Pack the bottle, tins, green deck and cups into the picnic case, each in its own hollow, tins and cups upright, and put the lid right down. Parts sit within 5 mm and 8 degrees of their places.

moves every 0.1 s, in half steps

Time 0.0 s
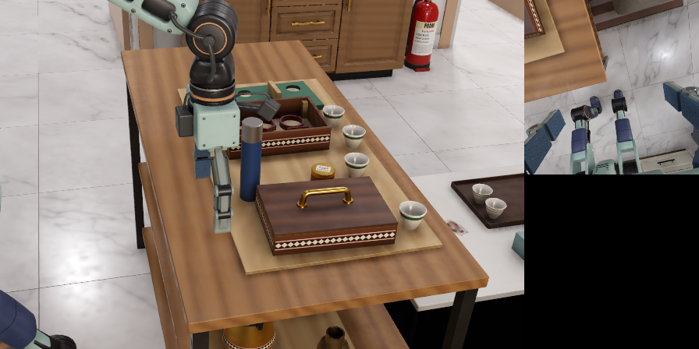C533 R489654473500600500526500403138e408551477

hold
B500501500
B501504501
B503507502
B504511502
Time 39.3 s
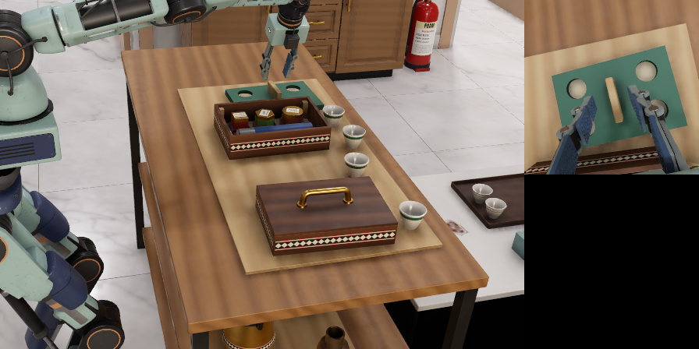C533 R521695692487593535594500533051e465620608

R502516500
R500532500
R500546500500500498500
R500548500
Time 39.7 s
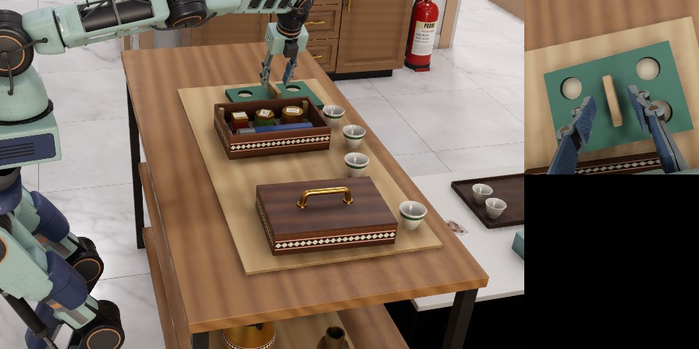C533 R521702692488593535594499533051e466622608

R500540498
R500530500
R500514500
R500504500
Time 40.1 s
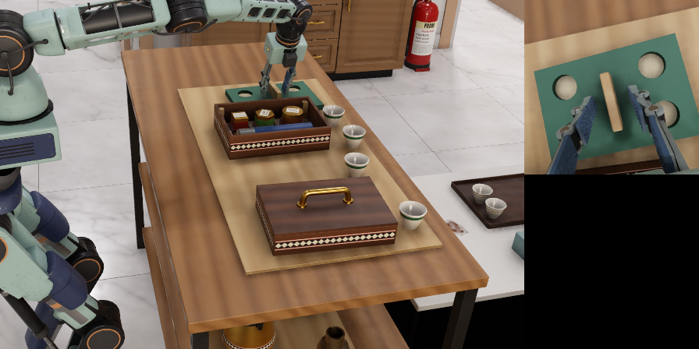C533 R521708692488593535594499533051e466625608

hold
hold
R500500500500500500460
R500500500500500500460
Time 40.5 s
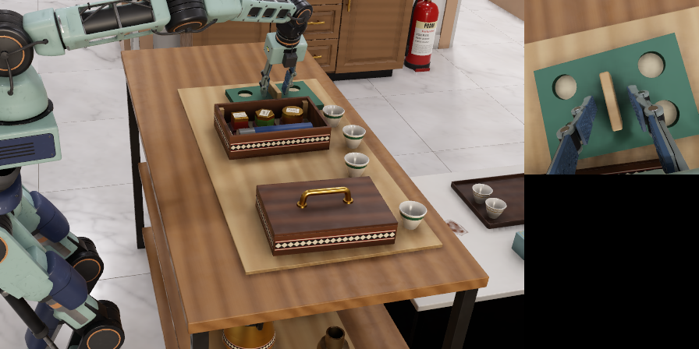C533 R521708692488593535594499533047e466625608

R500500500500500500460
R500500500500500500460
R500500500500500500470
hold
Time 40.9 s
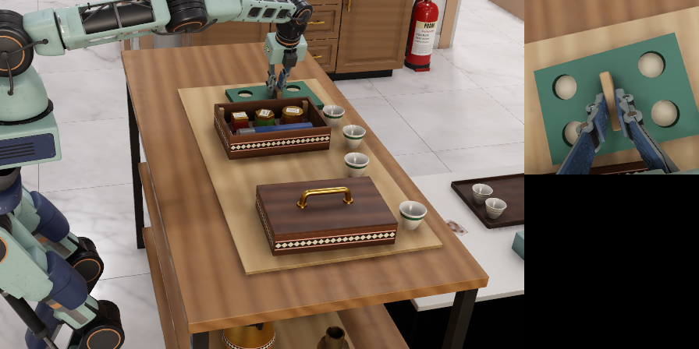C533 R521708692488593535594499533014e466625608

R500496500
R500480502
R500456502e500486492
R500426500502502500500e499464488
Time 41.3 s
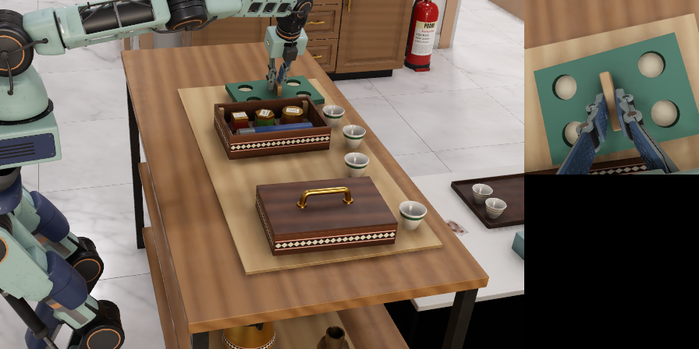C533 R521702692488593535594499533014e466624608

R501404494e495448489
R500394480500502500500e495440479
R498404462500502500500
R495434431500504502500
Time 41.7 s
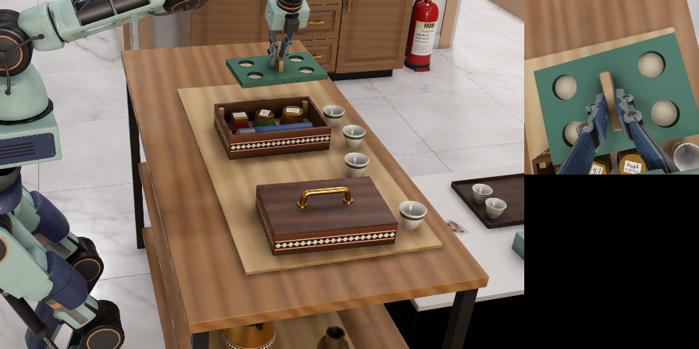C533 R520681686490593536595499531014e465611602

R494466409
R494498399500502502500
R493518395
R491530395498502502500
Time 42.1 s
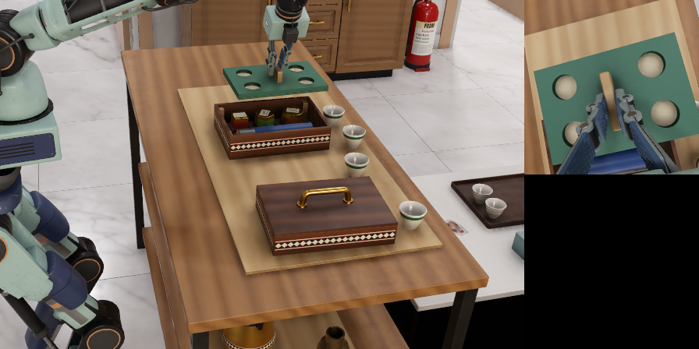C533 R519682664490593536596499529014e465601581

R491530397
R493528405500502500500
R493524415500502500500e489496433
R494520436
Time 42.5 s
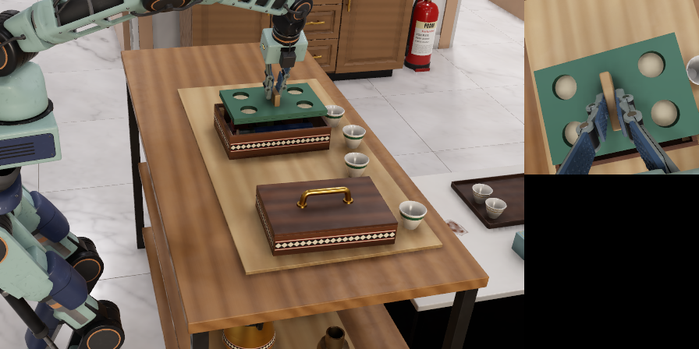C533 R518688645491593536596499528014e462598564

R496512462
R498504484498500500500
hold
hold
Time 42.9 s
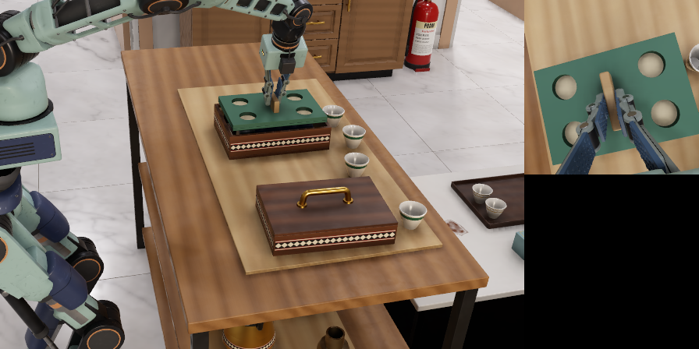C533 R518689641490593535596500527014e461598561

hold
R500504498500502500500
R500510498
R500514500
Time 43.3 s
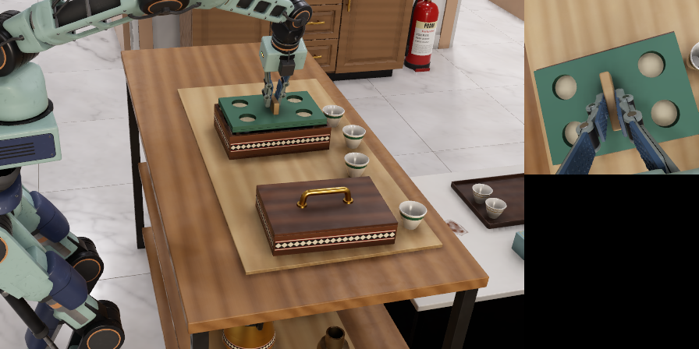C533 R518691641491593535596500527014e461598561

R500514500
R500514500
R500512500
hold
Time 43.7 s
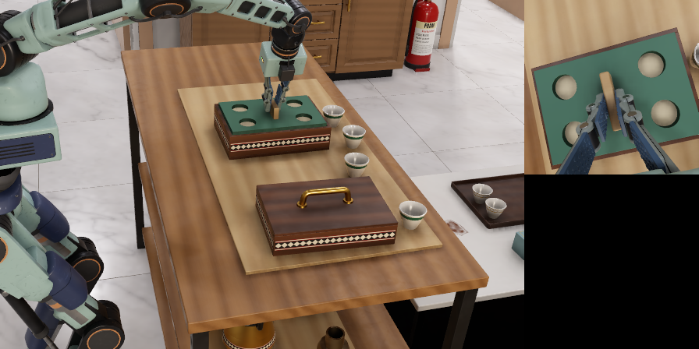C533 R518694641491593535596500527014e462600561

hold
R500502500500500500540
R500502500500500500540
R500502500500500500540
